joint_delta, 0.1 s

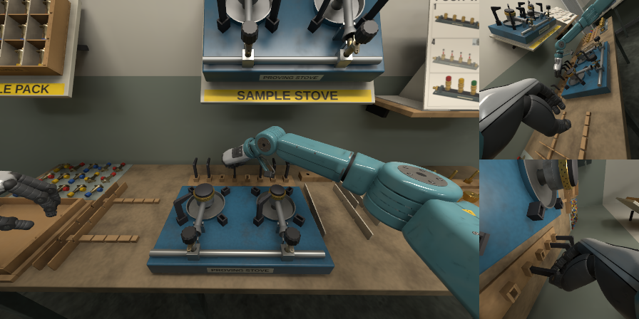R joints 100 13 -85 63 84 -39 -54, 721 21 86, 64 1 -77, 0 100 1, 4, tips 15 37 124, 22 55 126, 4 56 125. L joints 125 105 -89 117 124 -67 -36, 409 385 182, 17 -20 -97, -65 72 -26, 22, tips 15 -28 124, 21 -65 125, 5 -65 125. Torso joints 184. Base. Head 0 33. Camera 212 0 437, 84 0 -54, 0 -100 0

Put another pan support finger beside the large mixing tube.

R502500501500501497500496t501509497i499493498m500497499 L500500500500500500500501t500500500i500500500m500500500 B500500500 E499500
